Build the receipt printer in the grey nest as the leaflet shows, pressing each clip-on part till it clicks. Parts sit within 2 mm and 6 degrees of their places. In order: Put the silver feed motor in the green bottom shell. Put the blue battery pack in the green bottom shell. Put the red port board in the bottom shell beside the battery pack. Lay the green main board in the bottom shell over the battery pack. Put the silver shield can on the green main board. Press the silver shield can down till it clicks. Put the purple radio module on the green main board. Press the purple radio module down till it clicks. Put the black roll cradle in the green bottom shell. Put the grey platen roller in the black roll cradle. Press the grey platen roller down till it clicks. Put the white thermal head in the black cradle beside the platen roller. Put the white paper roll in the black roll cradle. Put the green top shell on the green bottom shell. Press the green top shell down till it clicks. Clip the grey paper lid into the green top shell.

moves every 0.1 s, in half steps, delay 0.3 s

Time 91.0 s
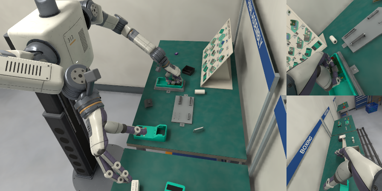C542 R484613326581556485468523408096t515488623i521606624m504606625r487607622l472604602e381548342 L525732528494600506402493519009t518470606i518437608m506455563r490457556l478458551e446651581

hold
hold
hold
hold
hold
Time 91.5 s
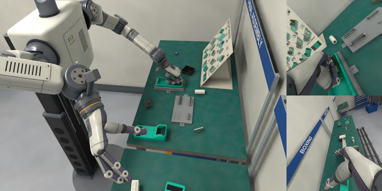C542 R484613326581556485468523408096t515488623i521606624m504606625r487607622l472604602e381548342 L525732528494600506402493520009t518470606i518437608m506455563r490457556l478458551e446651581

Lt499497498
Lt499499499i500503499
Lt500501500i500499500
Lt500503500i500498500
Lt500505500i500495500
Li500495500m500500501r500501501l500500501
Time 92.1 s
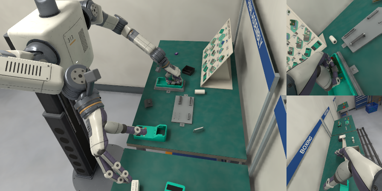C542 R484613326581556485468523408096t515488623i521606624m504606625r487607622l472604602e381548342 L525732528494600506402493520009t518470606i518437608m506455563r490457556l478458551e446651581

Li499496500m500501505r500502503l501502504
Lm500500506r500503505l500501503
Lm500500506r500502506l500501504
Lm500500506l500500502
L500498500m500501505l501502504
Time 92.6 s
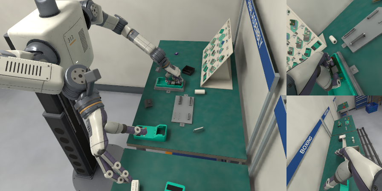C542 R484613326581556485468523408096t515488623i521606624m504606625r487607622l472604602e381548342 L525732528494600506402493520017t518475606i518432608m506455564r490458557l478459552e446651581

L500496500r500500502
L500496500r500500502l501501503
L500494500m500500501r500500502
L500492500t499499500i500501500r500500502
L500492500t500495500i501505500l500500501
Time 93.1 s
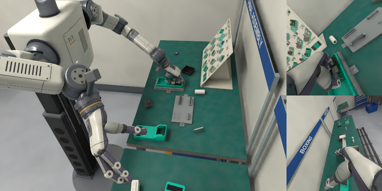C542 R484613326581556485468523408096t515488623i521606624m504606625r487607622l472604602e381548342 L525732528494600506402493520017t518475606i517431608m506456573r490460563l478461558e446651581

L500492502498500498500
L498494502497500497500i501505500
L498498502497500497500t500498500i500505500
L498500502497500495500i500505500
L498500502497500495500t500498500i500505500
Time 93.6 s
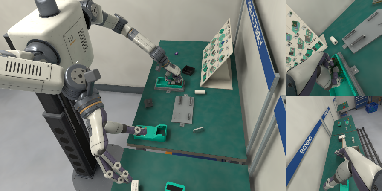C542 R484613326581556485468523408096t515488623i521606624m504606625r487607622l472604602e381548342 L525729529495600505402494520010t518471606i518435608m506456574r490460566l479461560e445649582

L498500500497500497500t500497500i501505500
L498500500497500497500t500496500
L498502500497500497500t500496500
L498502502497500497500t500497500
L500506502t500497500
